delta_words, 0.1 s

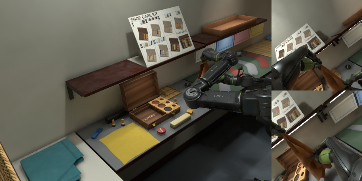R 421 729 1410, -97 23 -7, -10 -11 99, 0, tips 16 37 126, 23 49 125, 7 47 125, -10 43 56, -22 42 51. L 381 586 1388, -29 77 57, 36 64 -68, 0, tips 15 -44 125, 26 -47 125, 6 -49 126, -10 -43 56, -22 -42 51. Base. Camera 913, -3 48 88, 100 6 0

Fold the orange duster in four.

R left 1 down 1 near 2 tipnear 1 tipleft 1t501522492i497491497m498492496r500500500l500500500 L right 1 near 1 tipaway 0t504473488i494510495m499513493r500500500l501500501 B500500500
